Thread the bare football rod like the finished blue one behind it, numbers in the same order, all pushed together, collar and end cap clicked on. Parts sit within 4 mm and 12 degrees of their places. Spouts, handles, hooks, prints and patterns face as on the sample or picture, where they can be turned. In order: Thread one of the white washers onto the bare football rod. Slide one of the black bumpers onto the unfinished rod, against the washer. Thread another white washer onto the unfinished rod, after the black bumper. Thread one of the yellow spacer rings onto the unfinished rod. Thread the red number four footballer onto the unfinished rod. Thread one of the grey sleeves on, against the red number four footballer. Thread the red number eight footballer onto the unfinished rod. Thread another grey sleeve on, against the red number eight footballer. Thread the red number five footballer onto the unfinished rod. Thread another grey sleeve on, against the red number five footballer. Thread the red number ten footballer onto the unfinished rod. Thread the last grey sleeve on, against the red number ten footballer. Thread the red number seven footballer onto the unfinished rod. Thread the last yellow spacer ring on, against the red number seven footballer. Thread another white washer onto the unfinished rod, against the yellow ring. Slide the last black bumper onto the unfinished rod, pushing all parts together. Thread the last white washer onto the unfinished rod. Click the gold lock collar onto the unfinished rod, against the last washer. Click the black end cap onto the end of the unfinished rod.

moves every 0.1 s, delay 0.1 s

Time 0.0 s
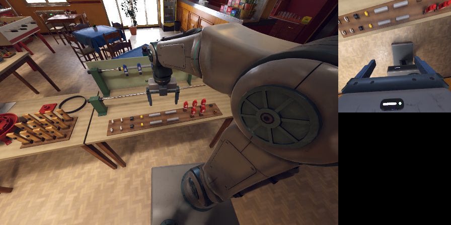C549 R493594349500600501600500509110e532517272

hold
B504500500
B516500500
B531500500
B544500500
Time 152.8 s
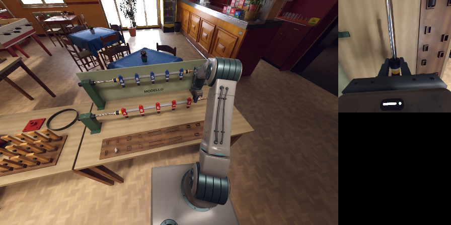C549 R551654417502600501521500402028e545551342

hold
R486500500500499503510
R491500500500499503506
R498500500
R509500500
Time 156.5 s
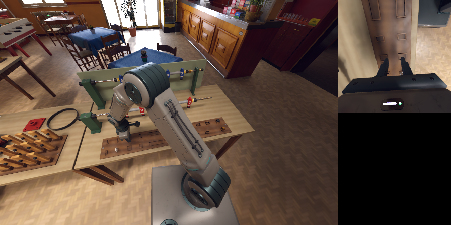C549 R428669337500600500521500402034e480546312

R459514476e471519490
R468511482e478516492
R479508488e486511495
R491503494
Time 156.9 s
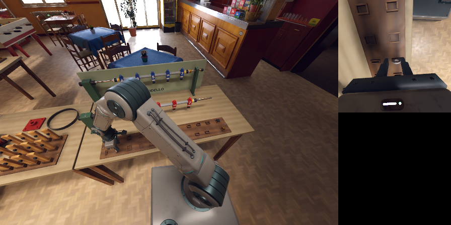C549 R413675328500600500521500402034e470553308

R498501498
hold
hold
R500510500
R500519500
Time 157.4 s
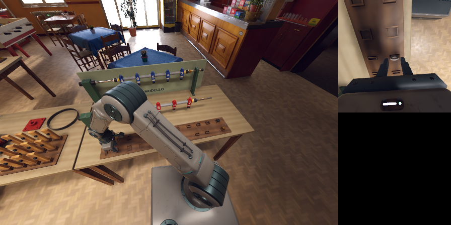C549 R411676327499600500521500402034e469554309

R500520500
R500515500
R500508500
hold
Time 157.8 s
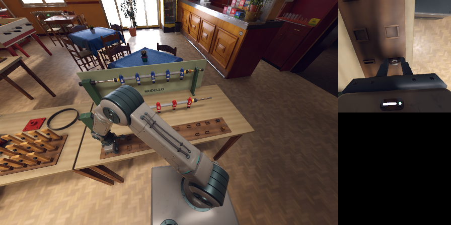C549 R411684327499600500521500402034e466559309

hold
hold
hold
R501500500500500500466
hold
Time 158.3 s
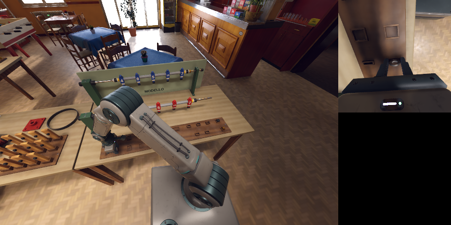C549 R411684327499600500521500402032e466559309

hold
hold
R500498500
R500488501
R503478502
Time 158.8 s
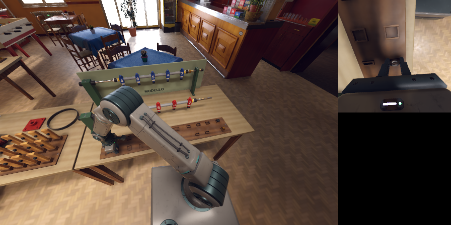C549 R411683327499600500521500402028e467557309

R517470506
R532468512
R543474516
R548482518e535477508
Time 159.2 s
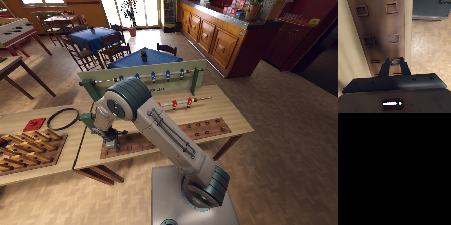C549 R421670331499600500521501402028e478546309

R549488520e534481510
R550490521
R551493521
R551495521
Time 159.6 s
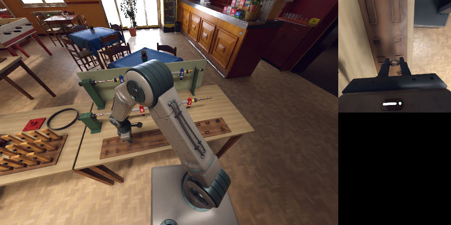C549 R442665340499600500521501402028e493538313

R551497522
R550497522
R551498521
R551498521
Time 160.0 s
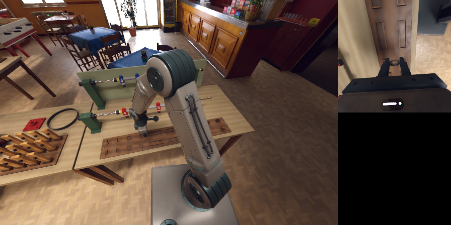C549 R465664349499600500521501402028e505534316

R551498520e531495508
R551497520
R551497520
R551497521
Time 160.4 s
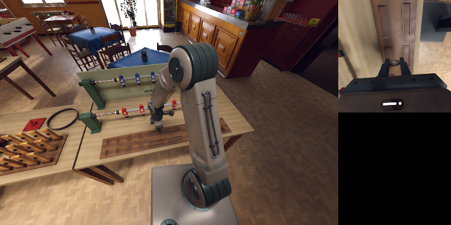C549 R487663358499600501521501402028e518532319

R551497520
R551497519
R551497519500500500500
R551497520
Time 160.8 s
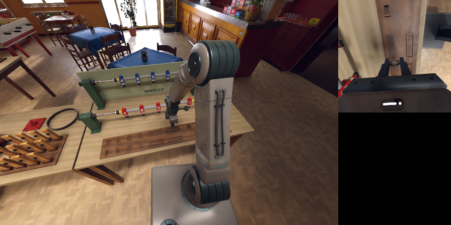C549 R510662367500600501521501402028e530531320

R551497520e529503505
R551496520
R551496520
R551496520
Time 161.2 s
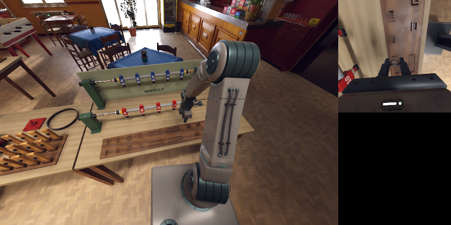C549 R532660376499600501522501402028e542533322

R551497520
R551496520
R551496521
R550496522e528512507
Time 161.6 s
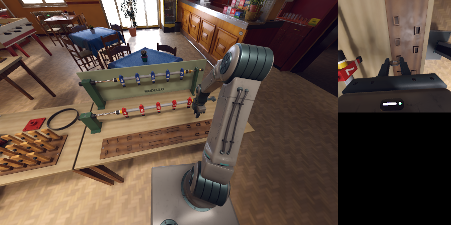C549 R555658385500600500521500402028e553536325

R550497523500500500500e528515508
R550497524
R547496526
R546496529
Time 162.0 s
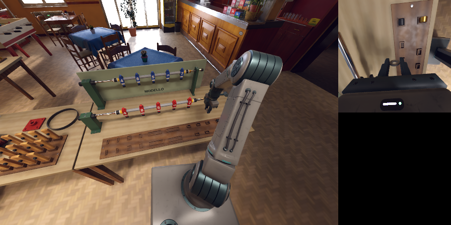C549 R577656395499600500522500402028e564544329

R542497535
R534498541
R519498546
R504497548
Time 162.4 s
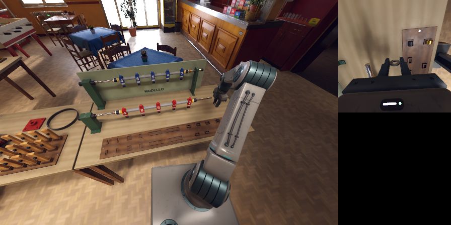C549 R593655411499600500521500402028e570557339

R495497539
R493498526
R496499512
hold
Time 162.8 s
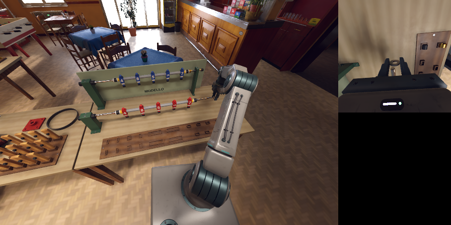C549 R592654426500600500522500402028e568566346

hold
R500499500
R499499500
R494499499
R490500498
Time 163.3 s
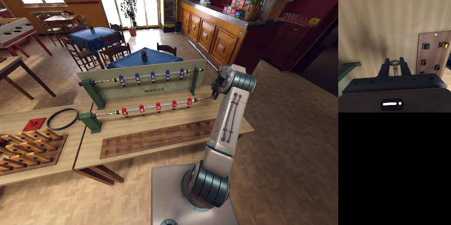C549 R591654426500600500521501402028e568566346

R488500497
R489500497
R489500497e499494497
R489499498
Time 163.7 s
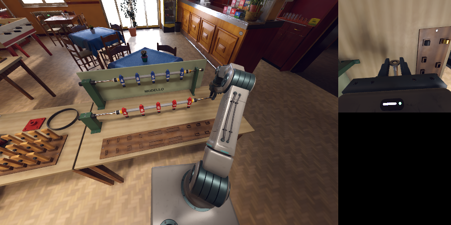C549 R586654425500600501521501402028e566563345

R493500498
R497500499
hold
hold
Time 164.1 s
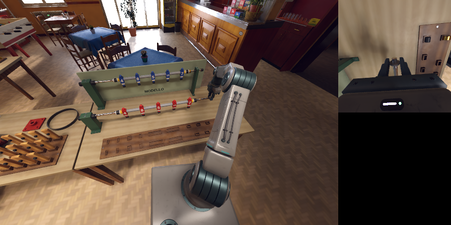C549 R584654424500600501521501402028e566562345

R500500500500500500510
R500500500500500500509
hold
hold
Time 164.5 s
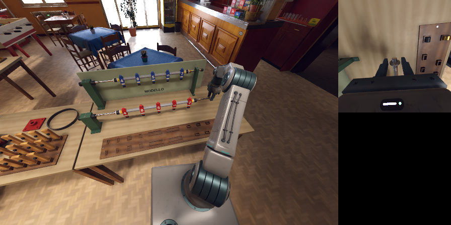C549 R584654424500600501521501402037e566562345

R500495500
R500485500
R504475492
R510470479
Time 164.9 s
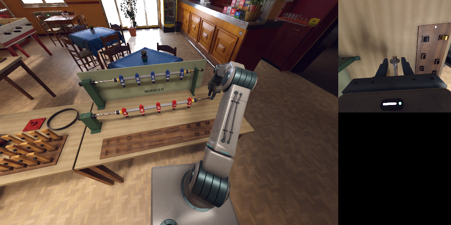C549 R584648423500600501521501402037e565559343

R516478466
R519496458
R519513455
R517523457
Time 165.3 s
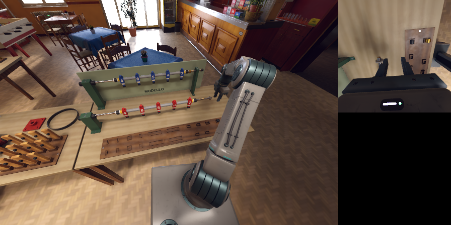C549 R592646406500600501522501402037e568547331

R515528459
R514531461
R514532461e515499488
R514533461
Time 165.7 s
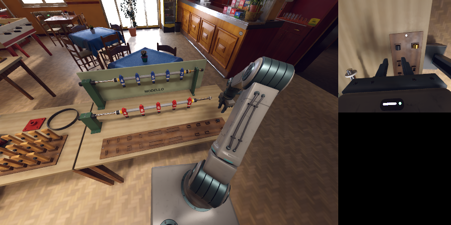C549 R598659389500600501522501402037e573545325

R514532462
R513531464
R511527470
R508520478
